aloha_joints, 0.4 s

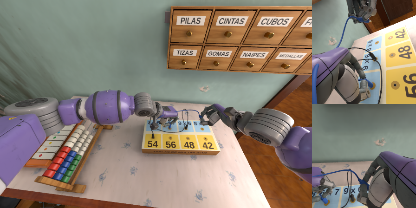R joints 53 64 -37 132 37 -59 89, 481 -162 163, 16 55 -82, 96 -29 0, 0, tips 19 35 106, 19 56 108, 6 45 63, -10 44 56. L joints 96 34 -89 105 56 -43 20, 493 -34 86, 6 -9 -99, -52 85 -11, 0, tips 18 -36 106, 19 -56 108, 6 -43 74, -10 -40 66. Torso joints 409. Base. Camera 176 8 533, 72 7 -69, 9 -100 0
[1.676, 0.591, -1.550, 1.829, 0.975, -0.743, 0.349, 0.00, 0.018, -0.036, 0.106, 0.019, -0.056, 0.108, 0.006, -0.043, 0.074, -0.010, -0.040, 0.066, 0.923, 1.116, -0.643, 2.305, 0.654, -1.026, 1.547, 0.00, 0.019, 0.035, 0.106, 0.019, 0.056, 0.108, 0.006, 0.045, 0.063, -0.010, 0.044, 0.056, 0.409, 0.000, 0.000, 0.000]

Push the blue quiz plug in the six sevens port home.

[1.649, 0.579, -1.556, 1.804, 0.952, -0.724, 0.345, 0.01, 0.018, -0.039, 0.105, 0.020, -0.049, 0.106, 0.006, -0.044, 0.073, -0.010, -0.040, 0.066, 0.925, 1.115, -0.643, 2.303, 0.655, -1.026, 1.545, 0.00, 0.019, 0.045, 0.101, 0.021, 0.044, 0.101, 0.006, 0.045, 0.063, -0.010, 0.044, 0.056, 0.409, 0.000, 0.000, 0.000]
